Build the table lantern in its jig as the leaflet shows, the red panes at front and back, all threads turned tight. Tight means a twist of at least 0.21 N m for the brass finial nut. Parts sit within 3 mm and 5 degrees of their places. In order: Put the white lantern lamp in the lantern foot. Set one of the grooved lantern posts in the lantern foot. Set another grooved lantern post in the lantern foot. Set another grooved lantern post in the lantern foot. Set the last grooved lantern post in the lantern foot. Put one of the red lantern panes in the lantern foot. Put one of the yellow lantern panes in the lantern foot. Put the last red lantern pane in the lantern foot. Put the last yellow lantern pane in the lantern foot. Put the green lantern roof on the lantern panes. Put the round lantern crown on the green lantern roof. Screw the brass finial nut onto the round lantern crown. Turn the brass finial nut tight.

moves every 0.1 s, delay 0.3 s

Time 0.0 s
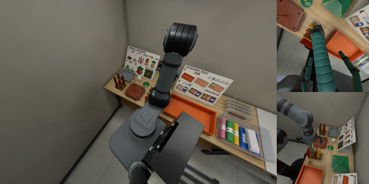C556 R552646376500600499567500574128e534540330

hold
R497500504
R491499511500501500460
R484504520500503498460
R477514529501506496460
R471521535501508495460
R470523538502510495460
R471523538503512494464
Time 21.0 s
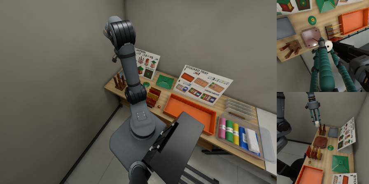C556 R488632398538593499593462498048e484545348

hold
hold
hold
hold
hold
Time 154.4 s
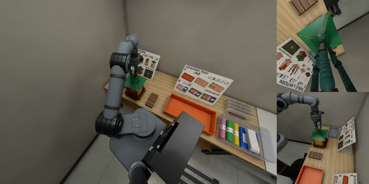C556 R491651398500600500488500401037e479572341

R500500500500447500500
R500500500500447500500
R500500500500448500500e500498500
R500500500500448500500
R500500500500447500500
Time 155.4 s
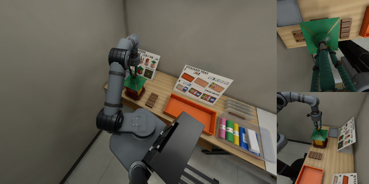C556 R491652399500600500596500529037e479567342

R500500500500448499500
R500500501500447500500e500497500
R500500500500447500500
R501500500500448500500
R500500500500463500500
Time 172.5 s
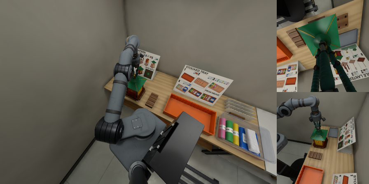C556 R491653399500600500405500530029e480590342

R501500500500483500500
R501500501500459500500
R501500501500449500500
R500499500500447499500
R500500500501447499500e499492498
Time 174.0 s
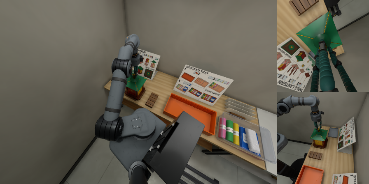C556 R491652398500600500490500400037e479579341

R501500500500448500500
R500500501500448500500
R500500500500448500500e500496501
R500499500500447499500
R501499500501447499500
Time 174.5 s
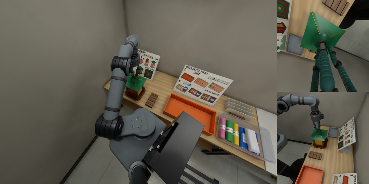C556 R491652399500600500577500436037e479576341

R500500500500448500500
R500501500500448500500e500497500
R500500500500448500500
R500499500500448499500
R500500500500448499500e499497501
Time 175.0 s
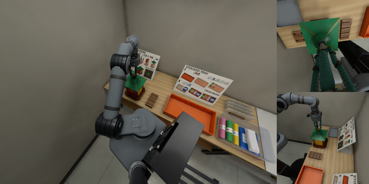C556 R491653399500600500596500529037e479573341

R500500500500448500500
R501500500500448500500
R500500500500451499500
R499500500500469500500
R500500500500489500500
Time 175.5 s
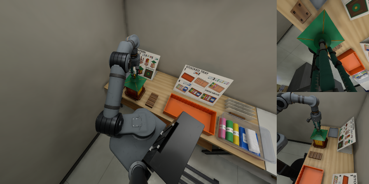C556 R491652399500600500529500596037e479570341

R500500500
hold
R500500500500502500488
R500500500500508500500
R500500500500517500484e500505498
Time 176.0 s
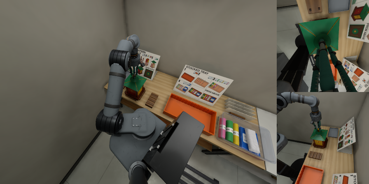C556 R491652399500600500491500600037e479569342

R500500500500533500500
R500500500500547500500
R500500500500552501500
R500500500500553501500e501505498
R500500500500554501500
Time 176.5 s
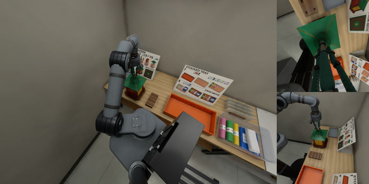C556 R491652399500600500528500596029e479571342

R500500500500554501500
R499500500500554501500e501506500
R499500500500554501500
R500500500500554501500
R500500500500553501500e502508500
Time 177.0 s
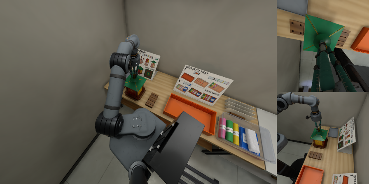C556 R491652399500600500596500528028e479574341

R500500499500553501500
R499500499500554501500
R499500499500554501500
R499500499500554501500
R499500499500554501500e501507498
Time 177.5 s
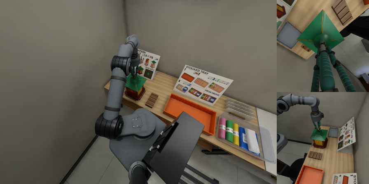C556 R491653399500600500575500434028e479577341

R499500499500553501500
R499500499500553501500e502509501
R499500499500552501500
R499500499500545501500
R499500499500537500500
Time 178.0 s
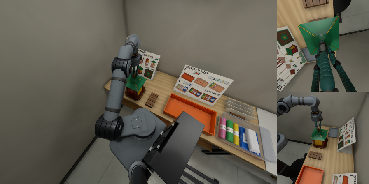C556 R491652399500600500484500401028e480580341

R499500499500533500500
R499500499500533501500e501507500
R499500499500533501500
R499500499500533501500
R499499499500533500500
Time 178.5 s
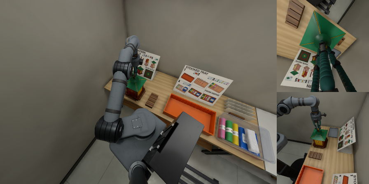C556 R491653399500600500420500440028e480584341

R499499499500533500500
R499500499499533501500
R499500499499531501500e501508503
R499500499500519501500
R499500499500507500500
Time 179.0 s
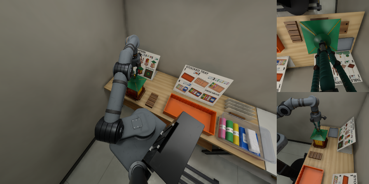C556 R491652399500600500400501496029e480586341

hold
hold
R499500500500511500500
R499500500500522501500
R499500500500526501500
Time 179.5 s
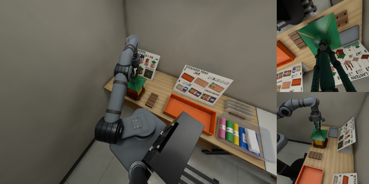C556 R491653399500600500402500519029e480588341

R499500500500525500500
R499500500500516500500
hold
hold
R499500500500500500510
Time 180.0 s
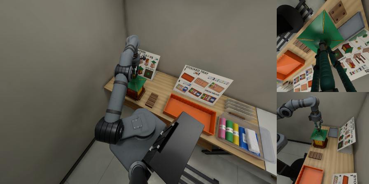C556 R491652399500600500416500554029e480590342

R499500500500500500508
hold
hold
hold
hold
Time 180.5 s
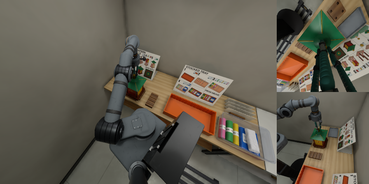C556 R491653399500600500417500555037e480590342

hold
R500500500500477500500
R501500500500453500500
R500500500500445500500
R500499500500445500500e499491498
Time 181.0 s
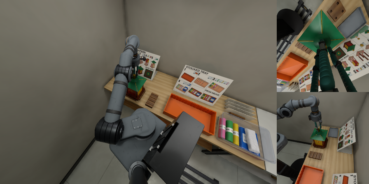C556 R491653399500600500415500552037e480589342

R500499500501444499500
R500500500501444499500
R500500500500445500500
R500500500500445500500e500493500
R500500501500445500500
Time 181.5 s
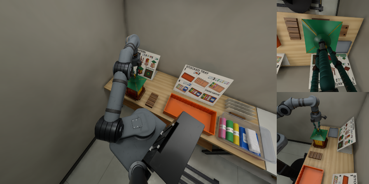C556 R491652398500600500412500453037e480582341

R500500500500445500500
R500500500501445500500e500493498
R500499500501444500500
R500500499500444499500
R500500500500445499500e499495501
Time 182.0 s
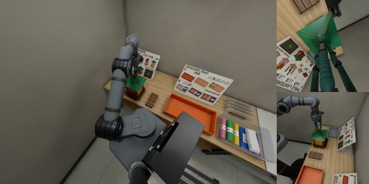C556 R491652399500600500495500400037e480579341

R500500501500445500500
R500500500500445500500
R500500500500445500500
R500500500500448500500e500498500
R500500500500468500500
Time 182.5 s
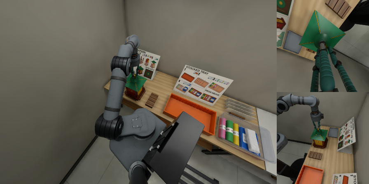C556 R491652399500600500584500446037e479576341

R500500500500489500500
hold
R500500500500500500483
hold
hold
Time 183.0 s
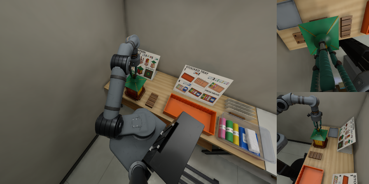C556 R491652399500600500600500503037e479575341

hold
hold
hold
hold
hold
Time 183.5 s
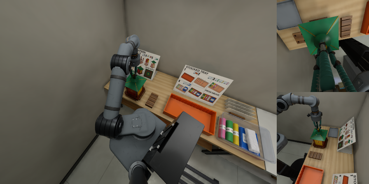C556 R491652399500600500600500503029e479575341

R500500500500503500500
R500500500500520500500
R499500500500539500500
R499500500500547500500
R499500500500549501500
R500500500500550501500e502508500
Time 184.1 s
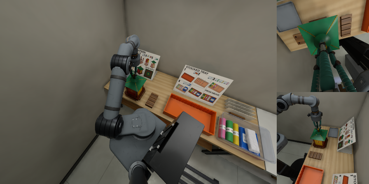C556 R491652399500600500599500483029e479575341

R500500500500550501500
R500500500500549500500
R499500501500549500500
R500500501500549500500e500508498
R500500501500549501500
